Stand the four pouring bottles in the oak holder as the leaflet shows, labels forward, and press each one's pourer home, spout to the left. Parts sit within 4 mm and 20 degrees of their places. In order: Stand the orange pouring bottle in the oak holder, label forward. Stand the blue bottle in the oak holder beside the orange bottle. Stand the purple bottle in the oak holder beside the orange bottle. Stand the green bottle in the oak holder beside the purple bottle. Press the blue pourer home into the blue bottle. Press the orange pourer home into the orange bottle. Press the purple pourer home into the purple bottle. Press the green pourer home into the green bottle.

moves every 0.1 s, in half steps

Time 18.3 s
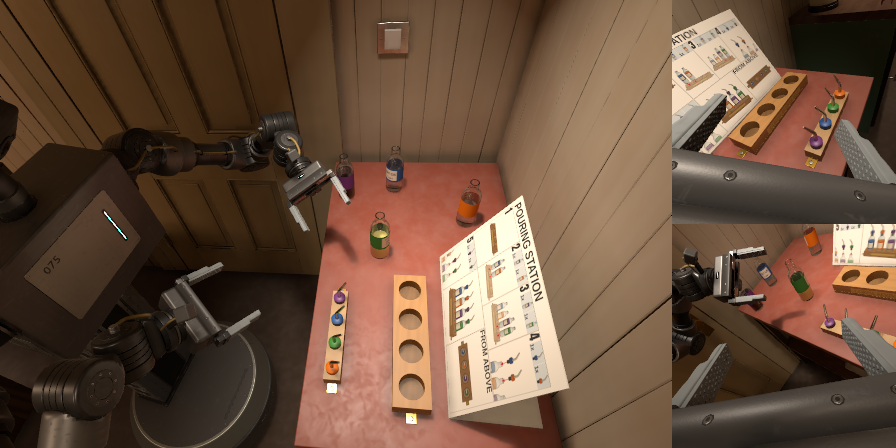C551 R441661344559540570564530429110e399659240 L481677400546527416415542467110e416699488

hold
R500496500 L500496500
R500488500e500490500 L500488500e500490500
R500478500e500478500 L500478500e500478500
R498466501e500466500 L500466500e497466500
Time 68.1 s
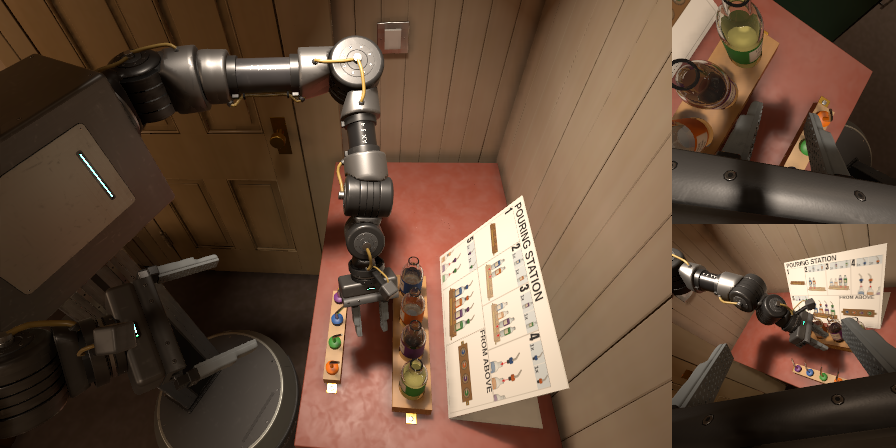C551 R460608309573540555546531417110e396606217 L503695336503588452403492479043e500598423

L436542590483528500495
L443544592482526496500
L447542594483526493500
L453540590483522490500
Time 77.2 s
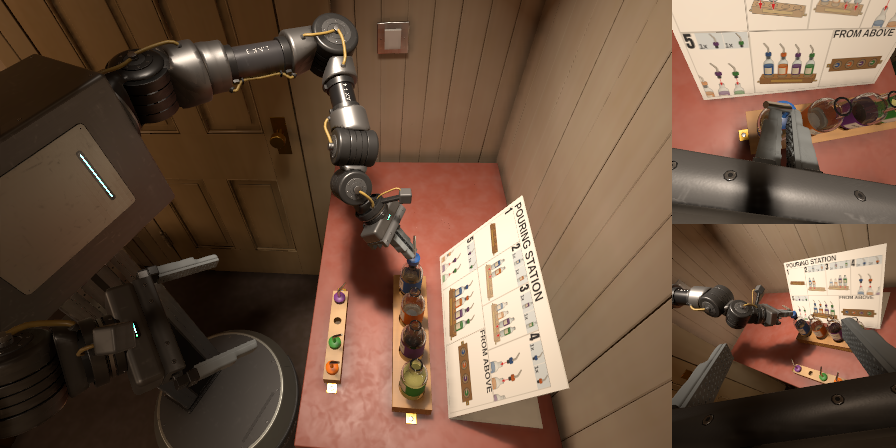C551 R460608309573540555546531417110e396606217 L529685376559576472457499410007e489601455

L501508502
L498510501
hold
L498504501500500500519
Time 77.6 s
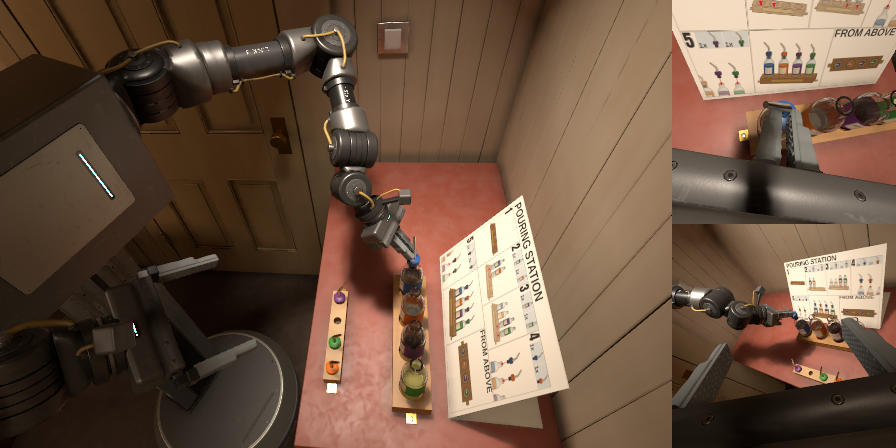C551 R460608309573540555546531417110e396606217 L529686377559575471457500410007e489602455

L500504500
hold
hold
hold
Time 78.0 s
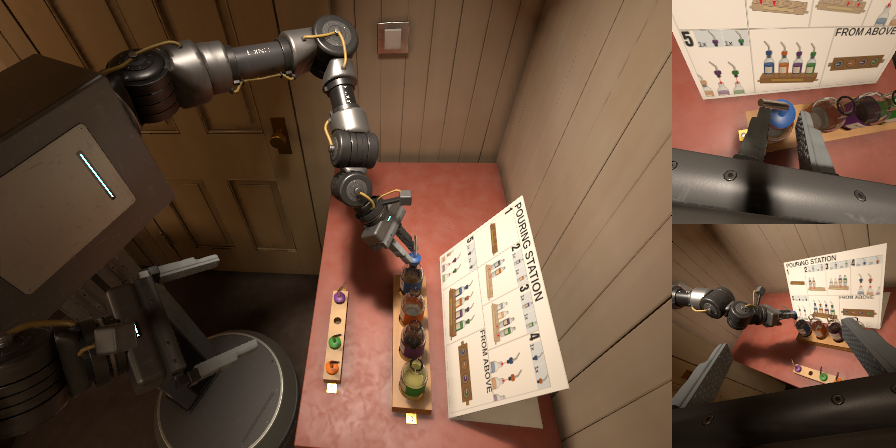C551 R460608309573540555546531417110e396606217 L529687377559576471457499410026e489602455

hold
hold
hold
hold
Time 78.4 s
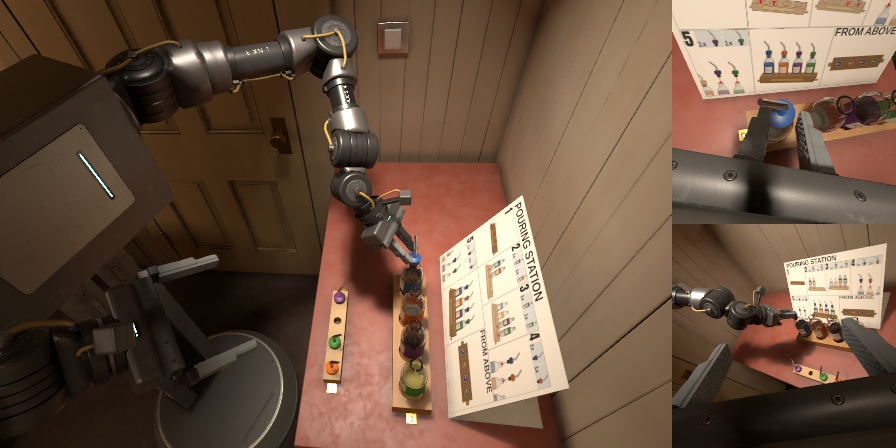C551 R460608309573540555546531417110e396606217 L529687377559576472457499410026e489602455

L492488503
L480478507500502500500
L466474500500510500500
L454482491503522500503
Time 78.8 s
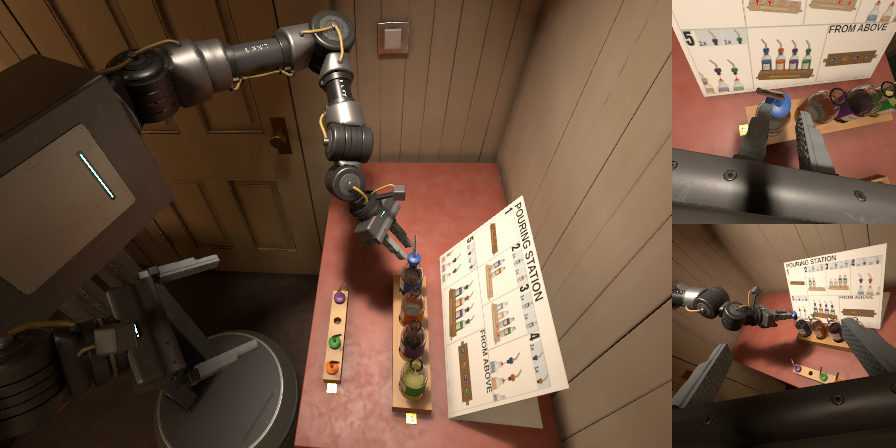C551 R460608309573540555546531417110e396606217 L524683377558576469453500412026e488601457

L454498476503532500500
L459516463503538500500
L463526458501542502500
L464528457501542502500
